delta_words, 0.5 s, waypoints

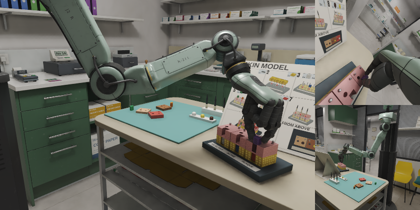R 270 245 587, -7 99 -13, 66 -5 -75, 5, tips 20 39 148, 21 72 150, 8 54 76, -13 51 67. Base. Camera 347, 0 27 96, 100 -1 0

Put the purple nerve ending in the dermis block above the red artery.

R right 4 down 4 away 1 tipnear 2 tipleft 4 close 5t501510497i501491497m500499501r500499500 B500500500
